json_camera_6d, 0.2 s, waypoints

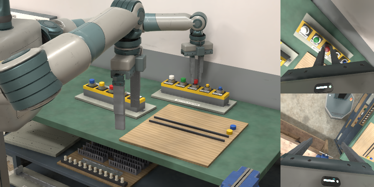R -32 51 1211, 0 92 38, 25 -37 89, 128. L 242 -61 2046, 0 93 38, 96 -11 26, 22. Base. Camera 820, 0 -92 -38
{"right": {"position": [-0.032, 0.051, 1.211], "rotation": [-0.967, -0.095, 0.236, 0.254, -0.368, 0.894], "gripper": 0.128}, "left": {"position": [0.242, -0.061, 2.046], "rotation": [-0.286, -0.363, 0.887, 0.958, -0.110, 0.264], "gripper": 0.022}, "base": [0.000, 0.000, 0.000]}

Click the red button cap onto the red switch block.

{"right": {"position": [-0.032, 0.051, 1.211], "rotation": [-0.967, -0.094, 0.236, 0.255, -0.369, 0.894], "gripper": 0.128}, "left": {"position": [0.242, -0.053, 2.049], "rotation": [-0.286, -0.363, 0.887, 0.958, -0.111, 0.264], "gripper": 0.000}, "base": [0.000, 0.000, 0.000]}
